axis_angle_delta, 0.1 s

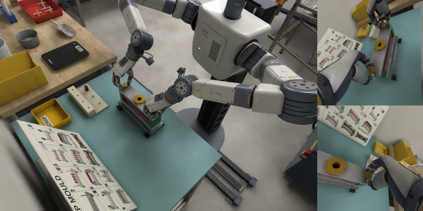R 531 -91 994, -1 0 -100, 100 -3 -1, 19, tips 15 28 124, 25 62 125, 6 63 125, -10 42 56, -22 41 51. L 493 115 994, -1 1 -100, -79 62 1, 19, tips 16 -28 124, 24 -63 125, 6 -62 125, -9 -40 57, -21 -41 51. Base. Camera 784 535 1709, -36 -49 -79, -84 54 5

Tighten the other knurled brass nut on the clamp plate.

right position: -0.1 -0.1 0.0; rotation: -0.02 -0.02 -1.00 17.5; gripper: 0.4; thumb: 0.2 2.2 -0.7; index: -0.2 -1.1 -0.4; middle: 0.0 -1.0 -0.5; ring: -0.1 0.2 -0.1; little: 0.0 0.0 0.0
left position: -0.1 -0.1 0.0; rotation: -0.02 -0.02 -1.00 17.5; gripper: 0.4; thumb: 0.0 -1.8 -0.5; index: -0.2 0.9 -0.3; middle: 0.0 1.1 -0.4; ring: -0.1 -0.2 -0.1; little: 0.0 0.0 0.0
base: 0.0 0.0 0.0
